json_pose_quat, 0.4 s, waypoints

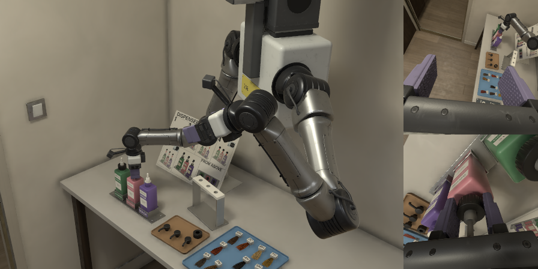R 419 -455 170, 0 0 -100, -13 -99 0, 37. L 389 354 779, 43 -75 -51, -86 -51 3, 94. Base. Camera 743 1352 1313, -29 -84 -46, -95 32 1
{"right": {"position": [0.419, -0.455, 0.170], "rotation": [0.002, 0.998, -0.067, 0.001], "gripper": 0.037}, "left": {"position": [0.389, 0.354, 0.779], "rotation": [0.257, 0.759, -0.421, 0.424], "gripper": 0.094}, "base": [0.000, 0.000, 0.000]}

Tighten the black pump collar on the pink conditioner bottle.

{"right": {"position": [0.419, -0.454, 0.170], "gripper": 0.052}}
